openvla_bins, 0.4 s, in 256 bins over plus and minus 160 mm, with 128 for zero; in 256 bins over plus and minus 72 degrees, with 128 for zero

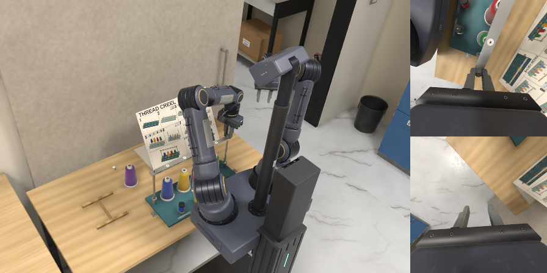R 292 -184 2048, -6 76 64, -100 -6 -2, 43. L 108 -9 1910, -6 76 64, -80 -42 43, 15. Base. Camera 1436, 7 -76 -64

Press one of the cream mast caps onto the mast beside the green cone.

128 128 128 128 128 128 99 129 127 127 128 128 128 1 128 128 128
